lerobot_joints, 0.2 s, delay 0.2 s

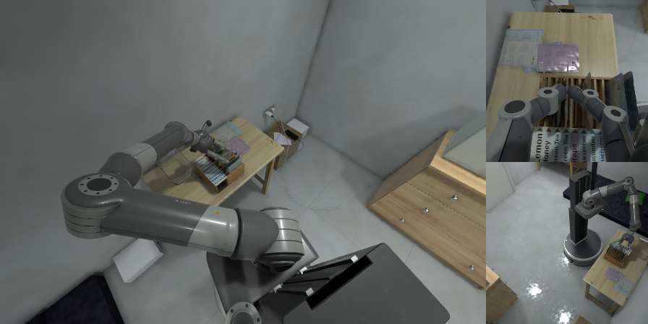R joints -63 67 -67 109 21 38 149, 619 -47 211, 21 -63 -75, -96 -27 -5, 0, tips 0 -12 176, 30 119 162, 0 11 179, -30 119 162. Torso joints 774. Base. Head -28 55. Camera 4 123 932, 51 -27 -82, -47 -88 0
{"j1.pos": -63.3, "j2.pos": 67.3, "j3.pos": -66.6, "j4.pos": 109.1, "j5.pos": 21.0, "j6.pos": 38.4, "j7.pos": 149.1, "grip.pos": 0, "thumb_x.pos": 0.0, "thumb_y.pos": -12.2, "thumb_z.pos": 176.3, "index_x.pos": 30.3, "index_y.pos": 118.8, "index_z.pos": 161.7, "middle_x.pos": 0.0, "middle_y.pos": 10.9, "middle_z.pos": 178.8, "ring_x.pos": -30.3, "ring_y.pos": 119.0, "ring_z.pos": 161.6, "t1.pos": 773.9, "forward.pos": 0.0, "left.pos": 0.0, "turn_left.pos": 0.0, "pan.pos": -27.9, "tilt.pos": 54.9}

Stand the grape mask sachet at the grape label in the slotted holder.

{"j1.pos": -63.3, "j2.pos": 67.3, "j3.pos": -66.6, "j4.pos": 109.2, "j5.pos": 21.0, "j6.pos": 38.4, "j7.pos": 149.1, "grip.pos": 10, "thumb_x.pos": 0.0, "thumb_y.pos": -19.4, "thumb_z.pos": 175.9, "index_x.pos": 30.3, "index_y.pos": 124.8, "index_z.pos": 156.7, "middle_x.pos": 0.0, "middle_y.pos": 17.2, "middle_z.pos": 177.8, "ring_x.pos": -30.3, "ring_y.pos": 125.0, "ring_z.pos": 156.7, "t1.pos": 773.9, "forward.pos": 0.1, "left.pos": 0.0, "turn_left.pos": 0.0, "pan.pos": -27.9, "tilt.pos": 55.0}
